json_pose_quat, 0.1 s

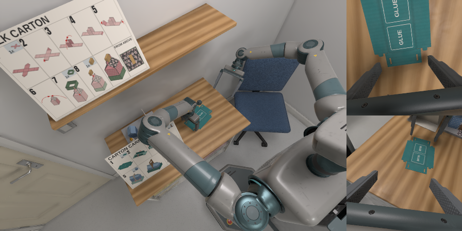R 621 -226 124, -23 69 -68, 94 34 3, 128. L 595 89 35, 0 0 -100, -98 -21 0, 114. Base. Camera 182 366 1100, 44 -18 -88, -56 -82 -11
{"right": {"position": [0.621, -0.226, 0.124], "rotation": [0.319, -0.524, -0.753, -0.239], "gripper": 0.128}, "left": {"position": [0.595, 0.089, 0.035], "rotation": [0.000, -0.778, 0.629, -0.001], "gripper": 0.114}, "base": [0.000, 0.000, 0.000]}

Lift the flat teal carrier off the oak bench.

{"left": {"position": [0.595, 0.089, 0.027], "rotation": [-0.003, -0.775, 0.632, -0.003]}, "base": [0.000, 0.000, -0.001]}
